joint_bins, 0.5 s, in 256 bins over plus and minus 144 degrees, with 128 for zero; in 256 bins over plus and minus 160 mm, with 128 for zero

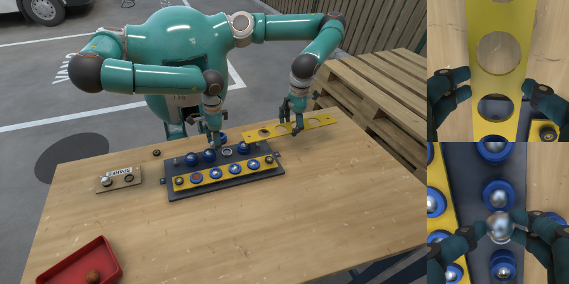R joints 109 31 -89 103 98 -75 -87, 370 37 934, 0 -1 -100, -100 1 0, 22, tips 0 -19 144, 12 20 146, -12 19 146. L joints 61 86 -50 123 -88 87 52, 367 320 937, -2 1 -100, 100 0 -2, 52, tips 0 34 145, 12 -35 146, -12 -35 146. Torso joints 473. Base. Camera 924 -73 1493, -70 14 -70, 24 97 -5

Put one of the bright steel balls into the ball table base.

126 120 127 121 126 129 129 14 128 125 130 128 131 129 128 131 129 128 128 128 128 128 128 128 74 128 128 128 128 128 128 128 128 128 128 128 128 128
